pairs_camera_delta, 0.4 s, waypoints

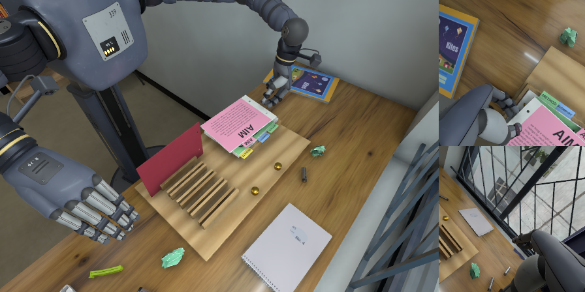R -189 101 393, 18 67 72, 89 20 -42, 96, tips 15 -12 123, 21 106 124, 4 106 125, -13 107 122, -28 104 102. L 159 -151 799, -62 72 32, -60 -17 -78, 17, tips 15 -31 125, 24 -63 126, 7 -63 126, -10 -41 65, -21 -40 59. Camera 630, -3 -62 -78

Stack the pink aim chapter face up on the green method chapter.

R: position x=+0 y=+0 z=+0 | L: position x=+1 y=+12 z=+16 rotation rx=+0.9 ry=+2.3 rz=+0.7 grip=+1 thumb thumb_x=+0 thumb_y=+1 thumb_z=+0 index index_x=+0 index_y=+0 index_z=+0 middle middle_x=+0 middle_y=+0 middle_z=+0 ring ring_x=+0 ring_y=+0 ring_z=+0 little little_x=+0 little_y=+0 little_z=+0
